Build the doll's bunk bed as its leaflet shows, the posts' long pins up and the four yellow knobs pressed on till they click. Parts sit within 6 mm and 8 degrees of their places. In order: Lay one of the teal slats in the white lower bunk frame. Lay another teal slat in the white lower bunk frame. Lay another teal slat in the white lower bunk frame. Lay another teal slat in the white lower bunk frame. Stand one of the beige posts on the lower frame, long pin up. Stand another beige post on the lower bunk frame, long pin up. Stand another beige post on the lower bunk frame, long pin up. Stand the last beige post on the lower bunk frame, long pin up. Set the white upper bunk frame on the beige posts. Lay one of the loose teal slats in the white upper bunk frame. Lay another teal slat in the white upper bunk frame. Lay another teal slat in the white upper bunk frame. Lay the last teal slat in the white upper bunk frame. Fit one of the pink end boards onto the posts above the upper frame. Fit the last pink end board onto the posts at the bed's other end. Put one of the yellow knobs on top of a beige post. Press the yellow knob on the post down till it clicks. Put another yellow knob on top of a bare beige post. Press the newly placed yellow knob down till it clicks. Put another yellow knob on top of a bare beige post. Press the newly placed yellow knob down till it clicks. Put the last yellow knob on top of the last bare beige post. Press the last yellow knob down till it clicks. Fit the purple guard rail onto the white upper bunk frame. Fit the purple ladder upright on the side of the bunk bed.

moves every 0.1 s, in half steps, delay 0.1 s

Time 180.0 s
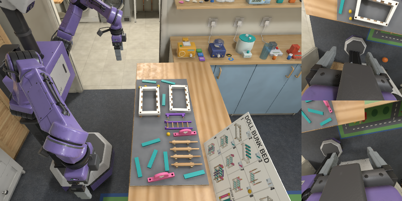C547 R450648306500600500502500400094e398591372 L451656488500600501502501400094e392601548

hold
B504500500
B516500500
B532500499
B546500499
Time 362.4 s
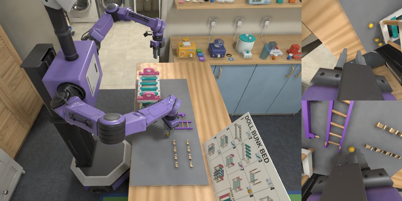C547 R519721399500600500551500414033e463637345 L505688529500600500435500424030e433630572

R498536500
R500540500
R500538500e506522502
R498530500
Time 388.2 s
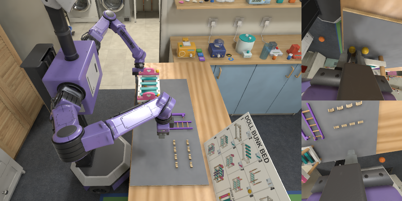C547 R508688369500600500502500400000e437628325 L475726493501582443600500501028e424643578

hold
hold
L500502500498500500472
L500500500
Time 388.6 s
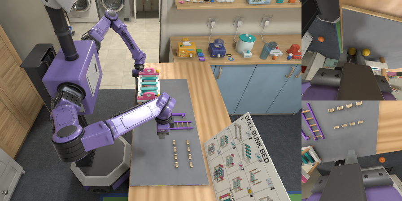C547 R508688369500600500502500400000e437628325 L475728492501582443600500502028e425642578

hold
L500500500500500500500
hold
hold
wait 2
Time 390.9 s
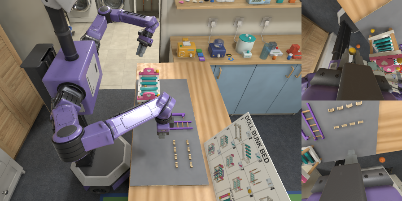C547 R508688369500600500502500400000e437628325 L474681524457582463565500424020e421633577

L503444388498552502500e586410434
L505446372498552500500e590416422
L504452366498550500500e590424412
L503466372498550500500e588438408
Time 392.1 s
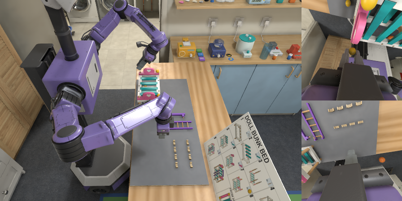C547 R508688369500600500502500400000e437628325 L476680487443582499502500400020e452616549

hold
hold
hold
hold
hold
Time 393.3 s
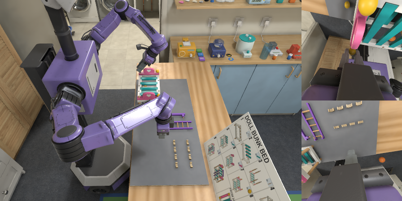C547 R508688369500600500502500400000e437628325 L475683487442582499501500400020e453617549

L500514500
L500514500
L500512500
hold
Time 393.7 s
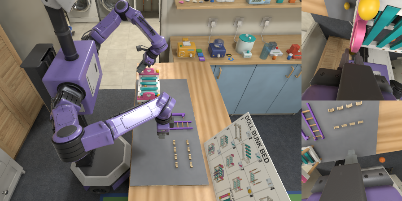C547 R508688369500600500502500400000e437628325 L475685487442582499501500400020e454618549

hold
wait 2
L500500500
hold
hold
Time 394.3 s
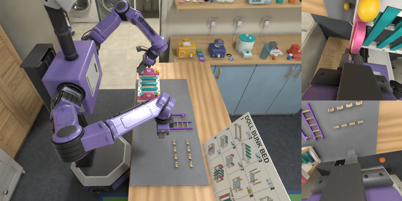C547 R508688369500600500502500400000e437628325 L475685487442582499501500400020e454618548

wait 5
L500500500500500500510
L500500500500500500507
hold
hold
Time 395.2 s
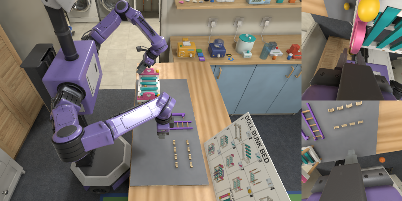C547 R508688369500600500502500400000e437628325 L475685487442582499501500400027e454618548

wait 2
L500496500
L500478500
L500462500
L500462500
L500476502500500498473
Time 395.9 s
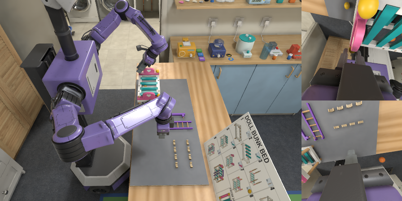C547 R508688369500600500502500400000e437628325 L475682487443582499501500400027e453616548

hold
L500500502
L500506500
L500510500
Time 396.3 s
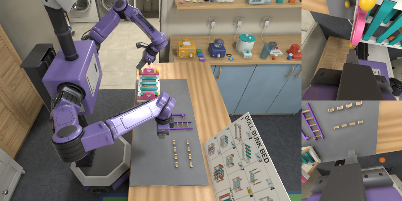C547 R508688369500600500502500400000e437628325 L475680487443582499501500400000e452615548

L500514500
L500514500
L498516500
L498518500
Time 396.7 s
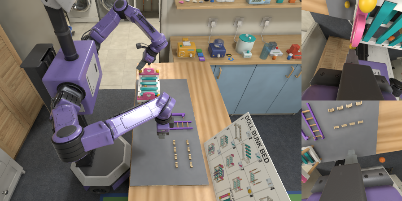C547 R508688369500600500502500400000e437628325 L475681487443582499501500400000e452615548

L500518502
L500514502
L500502504
L498490502e496500504
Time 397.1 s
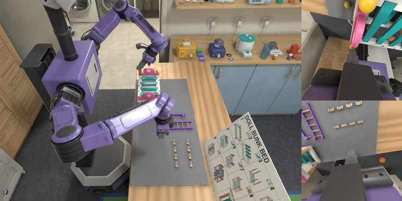C547 R508688369500600500502500400000e437628325 L475681487443582499501500400000e453615548

L498488502
hold
hold
hold
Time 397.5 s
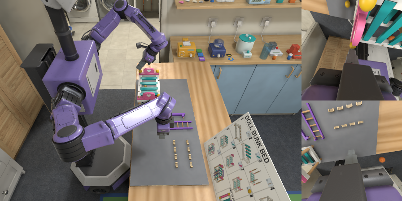C547 R508688369500600500502500400000e437628325 L475680487443582499501500400000e452615549

hold
L502498500500500502533
L502490502500498502500
L502476504500496500500
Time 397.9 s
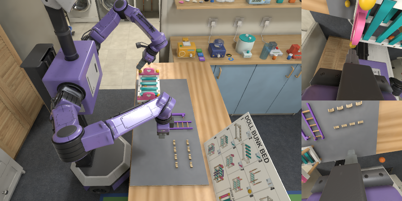C547 R508688369500600500502500400000e437628325 L475679487443582499501500400031e452615548

L504462518500486500500
L511454536500476500500
L522460567500464500500
L531470595500456500500e448510559
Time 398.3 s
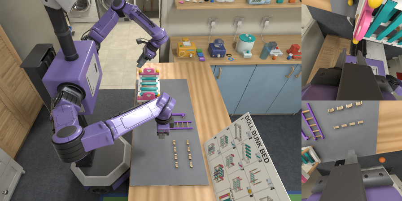C547 R508688369500600500502500400000e437628325 L477673491443582493512500401033e447613552

L537484617500454500500e446522565
L539492627500452502500e448528563
L542498631502454502500e451528555
L541502629502454502500e457528547
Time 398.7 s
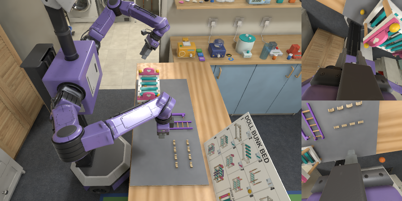C547 R508688369500600500502500400000e437628325 L483671510447582478537499407033e439617562

L539510617502452500500e463530541
L537522601502452500500e467534537
L528538571502452500500
L519556540500452500500
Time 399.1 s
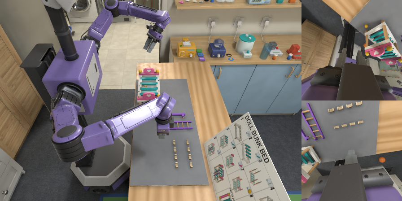C547 R508688369500600500502500400000e437628325 L489673527454582466560500420033e433622568

L508578500500452500500
L499594468500450500500
L492606442502452500500
L490612426502452500500e481548525
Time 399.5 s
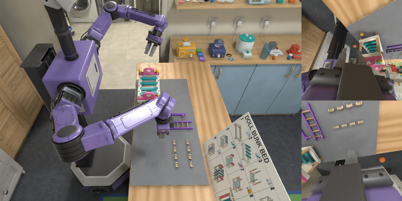C547 R508688369500600500502500400000e437628325 L490687525464582455579500438033e430628573

L488616418500452498500
L488616416500452498500
L488608422500456498500
L488600428500460498500
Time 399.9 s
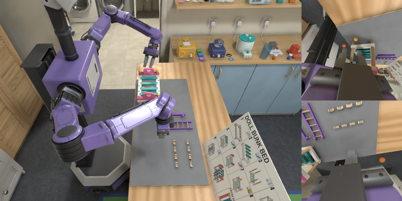C547 R508688369500600500502500400000e437628325 L488705512476582448591501460033e428635575

L488584438500466498500
L491570450498474498500
L493550464e510514500
L495534476
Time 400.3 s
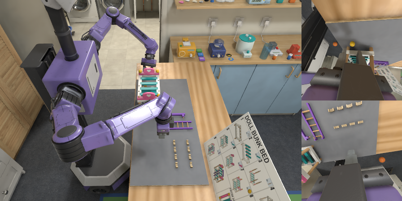C547 R508688369500600500502500400000e437628325 L486717504485582445597500474033e430637575

L498518486500496498500
L498510492
hold
hold
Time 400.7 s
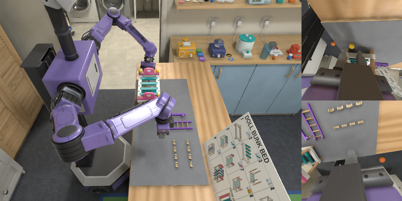C547 R508688369500600500502500400000e437628325 L486719502486582444597500476033e431638575

hold
L498506494
L496514486
L493524478
L491530474
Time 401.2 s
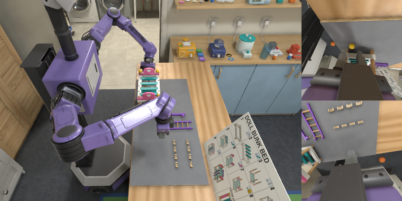C547 R508688369500600500502500400000e437628325 L485721501486582444597500476033e432638574

L493532474
L493532476
L495526480500500500500
L496522486
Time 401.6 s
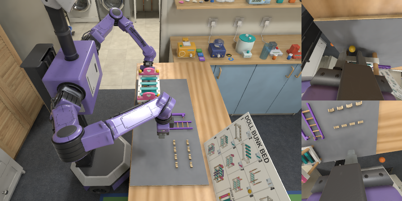C547 R508688369500600500502500400000e437628325 L484726497486582444597500476033e436638572

hold
hold
L500502498
L500500500500500500467
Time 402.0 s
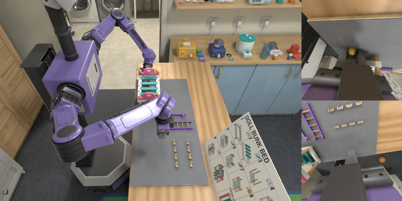C547 R508688369500600500502500400000e437628325 L484728495486582444597500476033e437638572

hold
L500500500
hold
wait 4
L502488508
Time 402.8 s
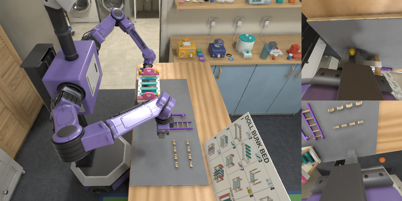C547 R508688369500600500502500400000e437628325 L484728495486582444597500476020e438638572

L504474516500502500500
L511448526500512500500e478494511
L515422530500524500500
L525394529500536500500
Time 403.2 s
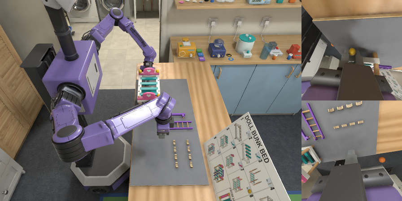C547 R508688369500600500502500400000e437628325 L485721498484582445596500471020e435637573

L533374525500542500500
L541360519500546500500e527450469
L542356511500548502500e537446459
L540354501500552502500e547444449
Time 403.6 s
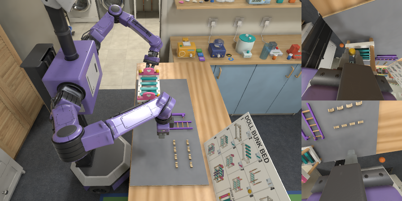C547 R508688369500600500502500400000e437628325 L491701502472582450587500451020e437630570

L534356487500552502500
L525364461500554500500
L512378436500554500500
L495402406500552500500
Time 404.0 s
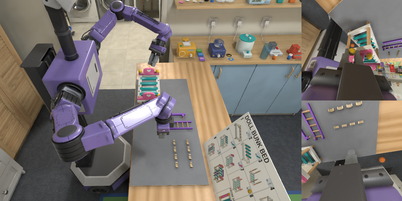C547 R508688369500600500502500400000e437628325 L495680498459582460570500428020e445620559

L479424383500548500500e552456415
L466448367498542500500e548468417
L458466359498536502500e546474417
L454478357498532502500e544478413
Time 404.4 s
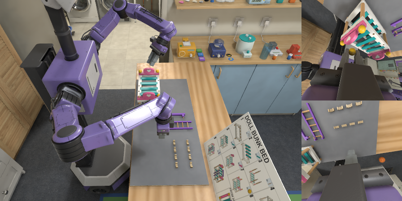C547 R508688369500600500502500400000e437628325 L492670479451582472550500414020e453614546

L452484357498530502500e542480407
L452486357500530500500e537484399
L452486355498530500500e535488391
L452494355498532500500e535496383
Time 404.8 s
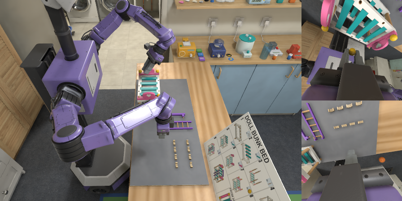C547 R508688369500600500502500400000e437628325 L485667457446582481535501406020e459611530

L454504361498536500500e533506379
L459528381498540500500e533520385
L467552405498540500500e531534397
L478568439498536500500e526540423
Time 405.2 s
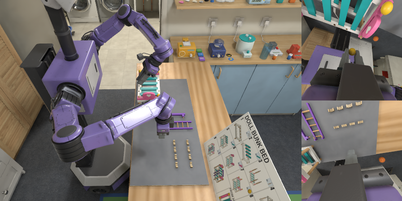C547 R508688369500600500502500400000e437627325 L478670437443582492515500401020e464613512

L487572466498530500500e523540447
L494560488e517530474
L498544498500510498500e512520488
L500526500
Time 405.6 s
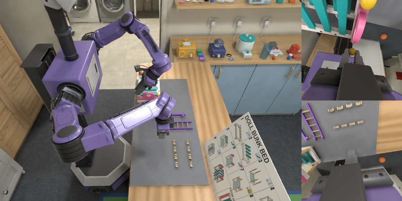C547 R508688369500600500502500400000e437628325 L476680433442582499502500400020e467618505

hold
hold
hold
hold
hold
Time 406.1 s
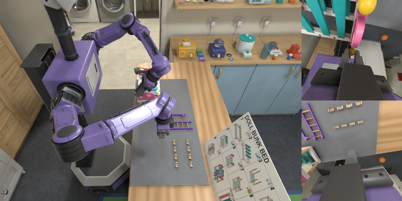C547 R508688369500600500502500400000e437628325 L476681433443582499501500400020e468619505

hold
L500502500
L498504500
L498508502
L498510502
L500512502
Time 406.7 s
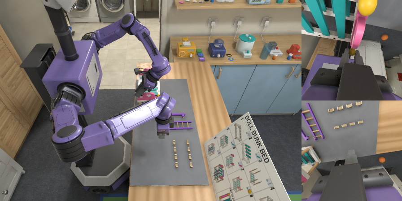C547 R508688369500600500502500400000e437628325 L476682433443582499501500400020e468619505

L500514500
L500516500
L498516500
L498512500
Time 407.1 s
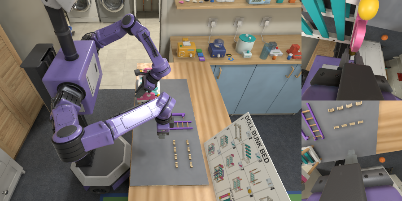C547 R508688369500600500502500400000e437628325 L476685433443582499501500400020e468620505

hold
hold
hold
L500500500500500500510
L500500500500500500507
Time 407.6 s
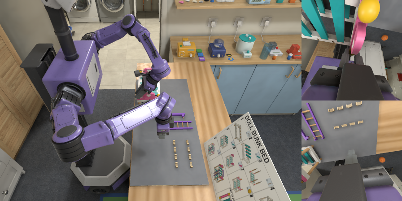C547 R508688369500600500502500400000e437628325 L476686433443582499501500400020e468620505

hold
hold
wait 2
L500494500
L500476500
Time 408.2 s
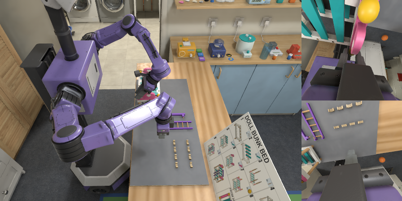C547 R508688369500600500502500400000e437628325 L476686433443582499501500400027e468620505

L500460500
L500460500
L498472502500500500473
L500488500
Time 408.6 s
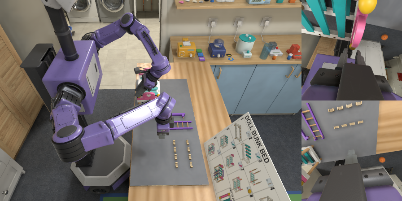C547 R508688369500600500502500400000e437628325 L476680433443582499501500400021e467618505

L500498500
L500506500
L500512500
L498514502
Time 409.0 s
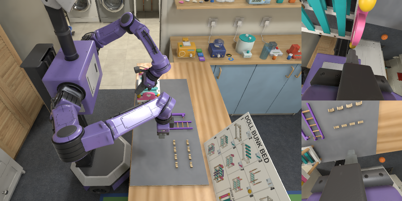C547 R508688369500600500502500400000e437628325 L476680433443582499501500400000e467618505

L500514502
L500514502
L500516500
L500518500
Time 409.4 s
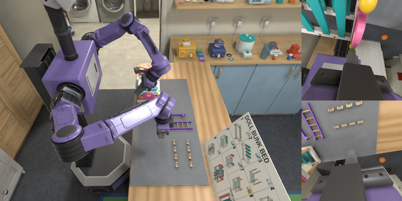C547 R508687369500600500502500400000e437628325 L476681433443582499501500400000e467618505

L500514500
L500502502e502506504
L500490502
L500488502
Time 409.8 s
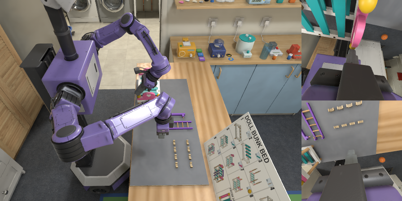C547 R508688369500600500502500400000e437628325 L476681433443582499501500400000e468619505

hold
hold
hold
hold
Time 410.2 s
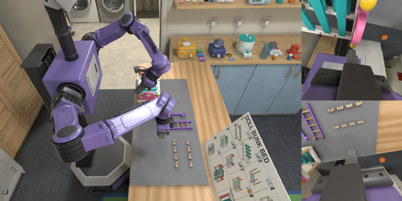C547 R508688369500600500502500400000e437628325 L476680433443582499501500400000e467618506

hold
R506500512500500500524 L500486500
R511500528 L500470502500500498500
R524500557 L504442514500500494500
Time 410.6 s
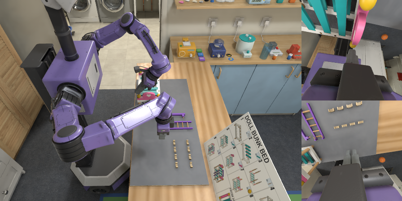C547 R509688370500600500502500400024e438627326 L476678433443582499501500400000e467617506

R536500583 L511422532500500488500
R547498609e576464572 L522420567500500482500e468450559
R553500627e584468586 L531432599499500478500e466456585
R558500637e587476598 L537458627501500478500e467468605
